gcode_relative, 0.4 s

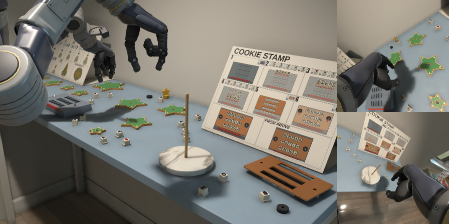R 451 -245 297, 0 0 -100, 100 0 0, 20, tips 15 22 124, 15 72 126, 6 44 74, -10 40 66, -22 39 60. L 426 226 158, 0 0 -100, -78 -63 0, 21, tips 15 -22 124, 16 -72 125, 6 -43 75, -10 -40 66, -22 -39 60. Base. Camera 243 -1004 473, 30 89 -34, 95 -32 0

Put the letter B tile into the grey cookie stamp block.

T1 G91 G1 X-0.1 Y-0.4 Z0.0 A0.0 B0.0 C0.0 S20.9
T2 G91 G1 X0.3 Y-0.6 Z0.1 A0.0 B0.0 C0.0 S21.4
M100 (base) 83.6 -32.2 -1.2
